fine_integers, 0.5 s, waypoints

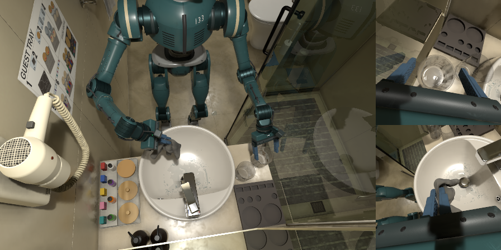R 521 -112 1045, 2 65 -76, 99 -13 -8, 6. L 591 334 926, 67 15 -73, 23 -97 1, 95. Base. Camera 854 -99 1912, -41 8 -91, 13 99 3
52114,-11207,104465,-19415,-16454,-6357,604,59079,33393,92576,-28384,-3416,-11191,9485,0,0,0

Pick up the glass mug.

52093,-11202,104497,-19399,-16453,-6346,219,59661,33359,87793,-26206,-3136,-15082,9485,0,1,0
